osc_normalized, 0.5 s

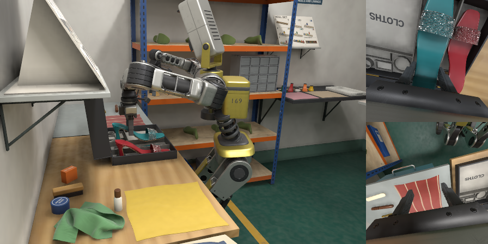R 336 -332 182, 9 3 -99, -30 95 1, 70. L 396 82 93, 0 0 -100, -31 95 0, 54. Base. Camera 172 1336 531, -1 -95 -30, -100 0 2

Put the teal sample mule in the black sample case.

[0.000, 0.000, 0.000, 0.000, 0.000, 0.000, -0.27, -0.003, 0.003, -0.228, 0.000, 0.000, 0.000, 0.20, 0.000, 0.000, 0.000]
